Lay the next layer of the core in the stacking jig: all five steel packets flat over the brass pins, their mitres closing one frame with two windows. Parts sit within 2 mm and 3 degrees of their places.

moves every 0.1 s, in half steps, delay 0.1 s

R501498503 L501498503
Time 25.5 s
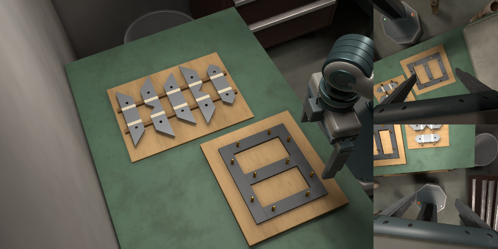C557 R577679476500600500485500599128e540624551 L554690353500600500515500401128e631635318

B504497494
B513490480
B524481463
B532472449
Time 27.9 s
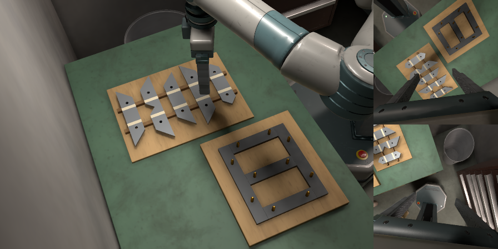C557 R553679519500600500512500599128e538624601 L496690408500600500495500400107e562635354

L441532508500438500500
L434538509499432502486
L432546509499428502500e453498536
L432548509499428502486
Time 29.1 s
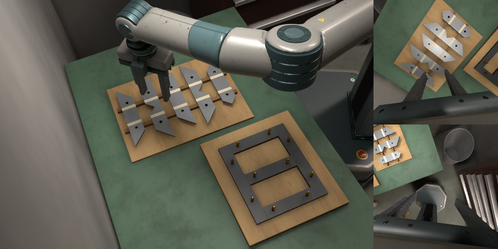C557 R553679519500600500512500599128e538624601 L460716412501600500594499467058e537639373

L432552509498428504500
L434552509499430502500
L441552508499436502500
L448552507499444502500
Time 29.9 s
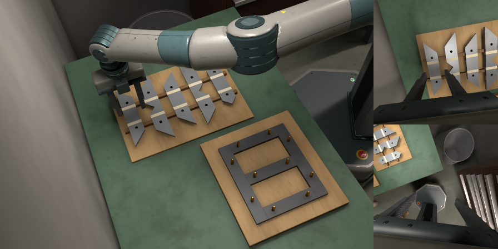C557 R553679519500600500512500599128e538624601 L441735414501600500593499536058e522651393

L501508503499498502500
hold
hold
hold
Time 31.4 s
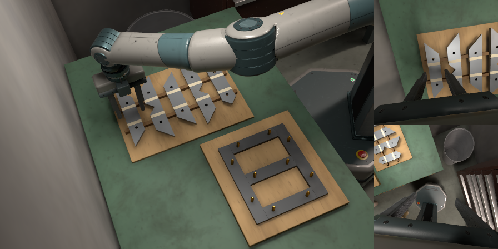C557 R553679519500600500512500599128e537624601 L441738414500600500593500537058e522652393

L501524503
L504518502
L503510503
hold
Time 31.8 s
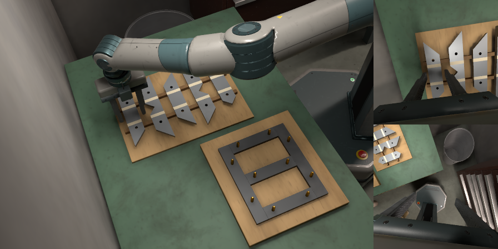C557 R553679519500600500512500599128e538624601 L441743415500600500593500537058e522655393

hold
L502496501500500500475
hold
hold
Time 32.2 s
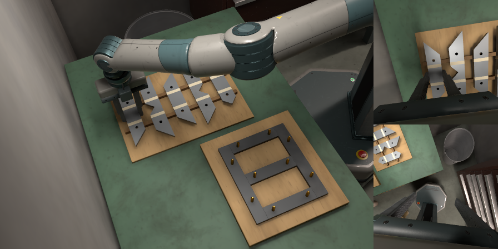C557 R553679519500600500512500599128e538624601 L441743415500600500593500537042e522655393

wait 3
L502476501
L504454500
L513428495500492500500e505458494
L528418487500482500500
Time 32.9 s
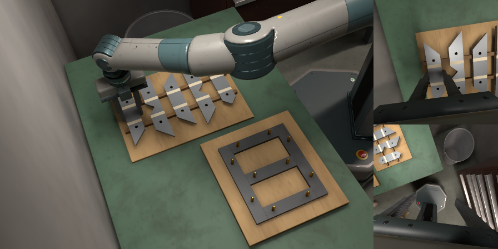C557 R552679519500600500512500599128e538624601 L440740414500600500593500537043e522652392

L551434471500470500500
L574460455500464500500
L594482440500460500500
L605492434500458500500
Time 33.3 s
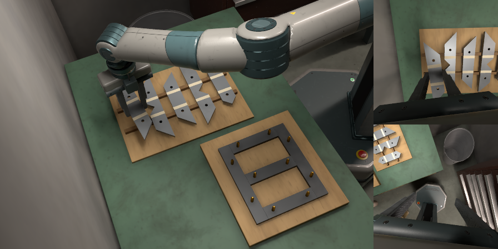C557 R553679519500600500512500599128e538624601 L448730410499600500586501550043e528645384

L610494432501458498500
L612494433501458498500
L610494432501458498500e590500418
L611494430501458498500e595504423
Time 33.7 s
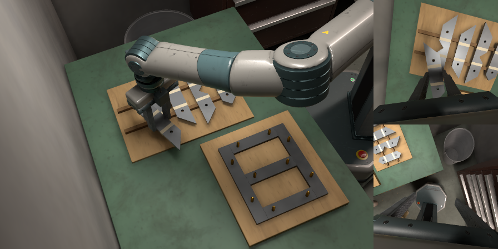C557 R553679519500600500512500599128e538624601 L466730397499600500571501571043e544643365

L611496430501458498500
L611496430499458497500
L611496430499458497500
L611496430499458497500
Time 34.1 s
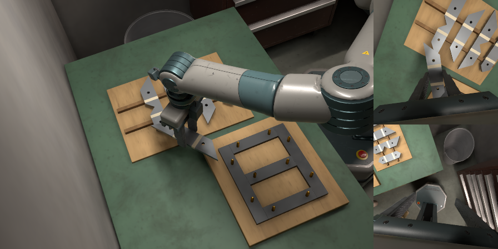C557 R553679519500600500512500599128e538624601 L485730385499600500550500587043e563645351

L611494430500458500500
L611494430500458500500
L611494430500458500500
L612496428499458497500
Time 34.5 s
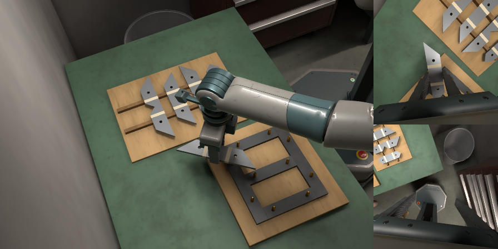C557 R553679519500600500512500599128e538625601 L504730372499600500526500596043e584653341

L610496427499458497500
L609496429499458497500
L609496429500458500500
L609496429498458499500
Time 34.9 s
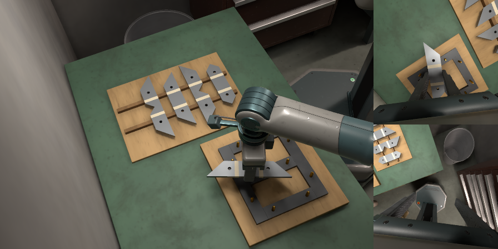C557 R553679519500600500512500599128e538625602 L523730359500600500501500600043e606665336

L603498435498458499500
L589502444499460497500e584542510
L568506458499464497500e559532510
L546510471501470498500
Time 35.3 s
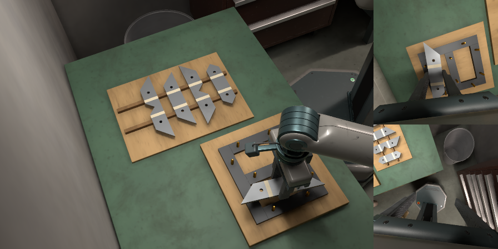C557 R553679519500600500512500599128e538625602 L541730347499600500475500597043e625674337

L527510484
L511506494500492500500
L504500500
hold
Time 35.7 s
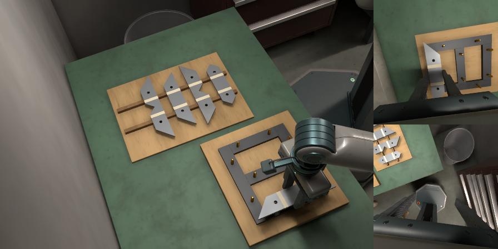C557 R553679519500600500512500599128e538625602 L547733343500600500462500593043e631677338

hold
L501498498497498501500
L500504496
L500516496
L501524498
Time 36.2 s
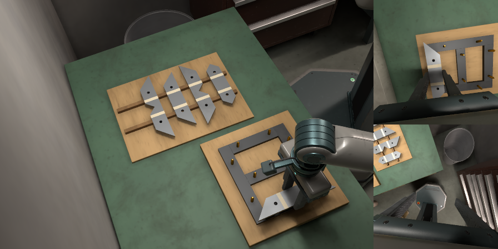C557 R553679519500600500512500599128e538625602 L547734343500600499461501592043e631677338

L502530501
L504530502e502504501
L504526500e502506501
L504516500e496502500
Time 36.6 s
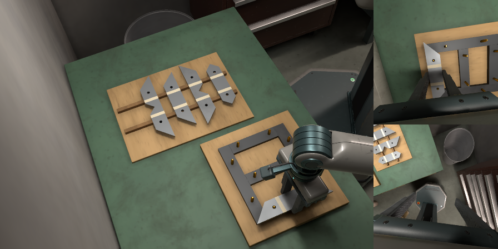C557 R553679519500600500512500599128e538625602 L546739343499600499462501592043e632677338

Le494500499
hold
hold
hold
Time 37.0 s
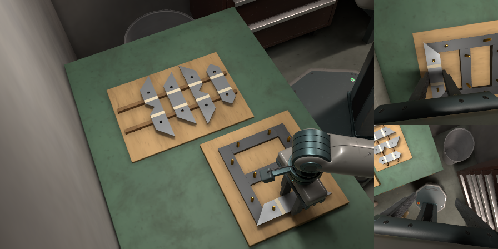C557 R553679519500600500512500599128e538625602 L546742343499600499462501592043e632678338

L504500500498498499511
hold
hold
L501498503
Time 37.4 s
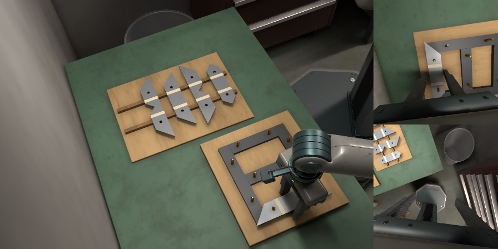C557 R553679519500600500512500599128e538625601 L547742342500600499461501592054e632678338

hold
hold
hold
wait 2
L502480501
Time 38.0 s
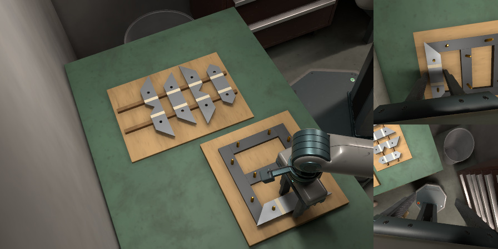C557 R553679519500600500512500599128e538625602 L547742342500600498461501592054e632678338

L501460503500502500500
L498442508500506500500
L492440516500514500500e482492496
L479454537500526500500e468488494
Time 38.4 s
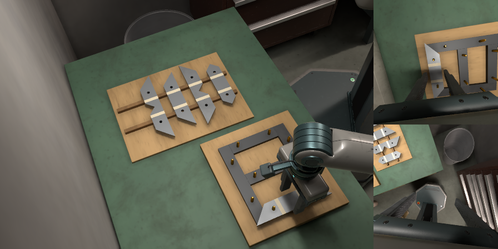C557 R553679519500600500512500599128e538625602 L546734343500600498464501593054e631677337

L464472558500538500500e453480492
L452486581500544500500e436470491
L443494595501546498494e421460490
L439496604500548500500e408454493
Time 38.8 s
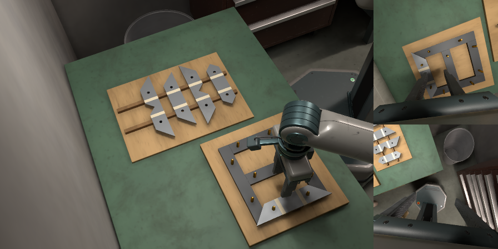C557 R553679519500600500512500599128e538625602 L539731354499600498485501599054e624674336

L438498606502548501500
L438498606502548501500
L436496605502546501500
L436496605502546501500
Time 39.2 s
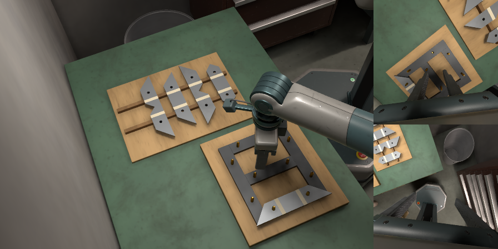C557 R553679519500600500512500599128e538625601 L527731374499600498518502598048e603663336

L436498605503546499500
L436498605502546501500e382446532
L436496605502546501500e381446540
L436496605502546501500e385450544
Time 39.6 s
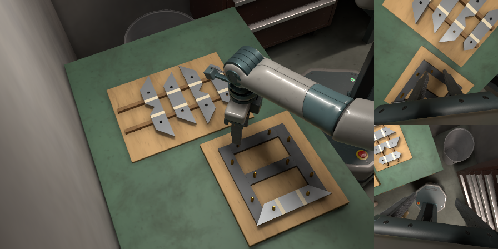C557 R553679519500600500512500599128e538624601 L516731390500600499542501591048e587656340

L436496605502548501500e385454553
L438498606502548501500e387462560
L437498603502546501500e390466566
L439496604502546501500e394470572
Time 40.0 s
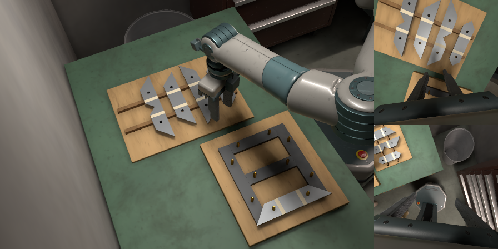C557 R553679519500600500512500599128e537624601 L503731411500600500569500572048e561646352

L438498601502546501500
L444504593502548501500
L452512581502546501500
L465524563500540500500
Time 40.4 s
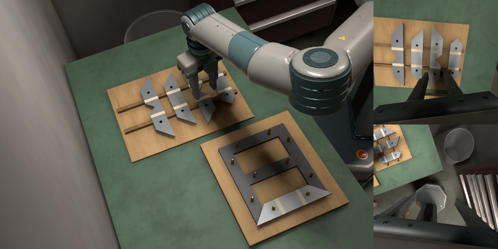C557 R553679519500600500512500599128e538624601 L494732426501600500585500553048e548642362

L476530544499532502500
L488528525501520503500
L497518512
L500508504
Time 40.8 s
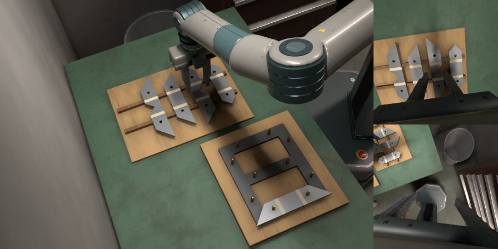C557 R553679519500600500512500599128e537624601 L490737434500600500593500536048e540644369

hold
L502500501500500500500
L502498501
hold
L502500501
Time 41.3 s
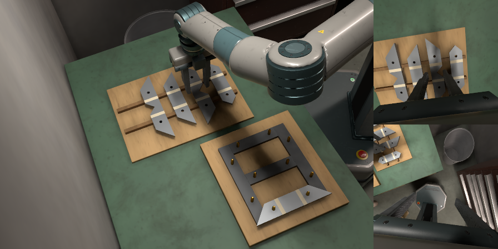C557 R553679519500600500512500599128e538624601 L489738434500600500593500536048e540645369

L502512501
L500524500
L500528500
L500524500e488508512
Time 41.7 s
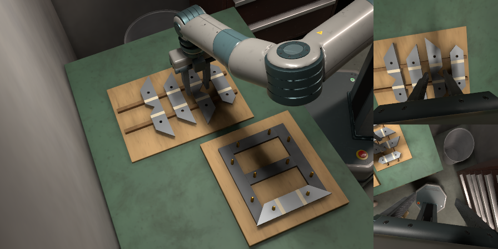C557 R553679519500600500512500599128e538624601 L489741433500600500593500536048e539646370

hold
L504504502
hold
L504498502499500502475
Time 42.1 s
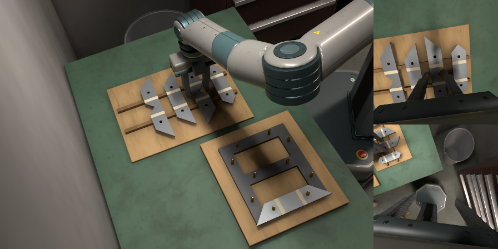C557 R553679519500600500512500599128e537624601 L489743433500600500593500536048e539647370

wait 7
L499498502
hold
hold
hold
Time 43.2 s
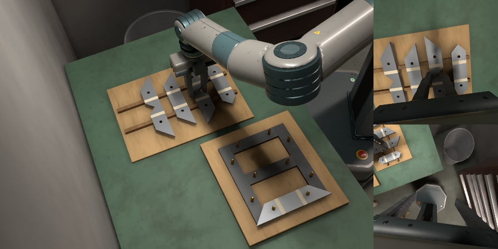C557 R553679519500600500512500599128e537624601 L489743433500600500593500536032e538647370

hold
L502478501
L503458499
L506434492
L513424477
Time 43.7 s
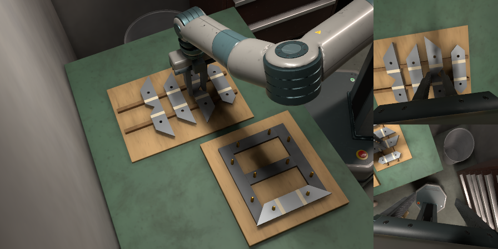C557 R553679519500600500512500599128e537624601 L489740433500600500593500536032e539646370

L523440449500498500500
L531462424
L538484399e572508439
L543492388e583514435
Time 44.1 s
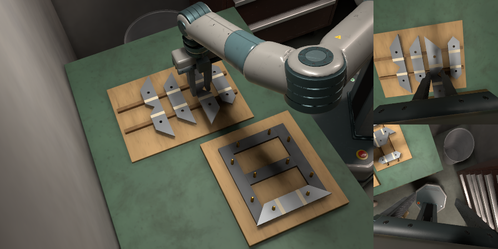C557 R553679519500600500512500599128e537624601 L493731421499600500593500537032e550644360

L546494385e589520435
L547494383498498499500e592526439
L547494383e591532445
L545496382e593530450
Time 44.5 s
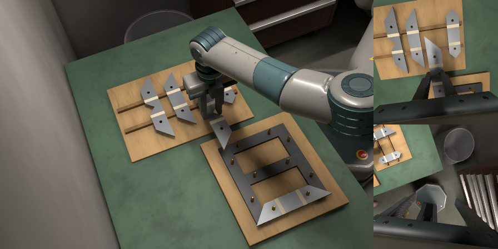C557 R553679519500600500512500599128e538624601 L500731402500600500593500537032e563646350

L546496380
L546494380500498500500
L548494381
L544494384
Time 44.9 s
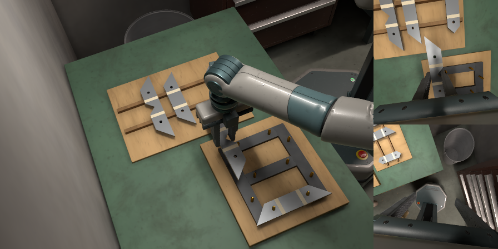C557 R553679519500600500512500599128e538625601 L508731380500600500593500538032e581653342

L541498396
L535502408498498499500
L527506431
L518508451
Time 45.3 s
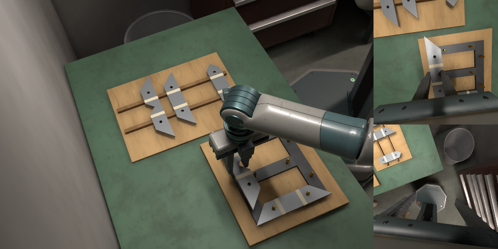C557 R553679519500600500512500599128e538625602 L515732362500600500592500538032e595659337

L510508474
L507504490
hold
hold
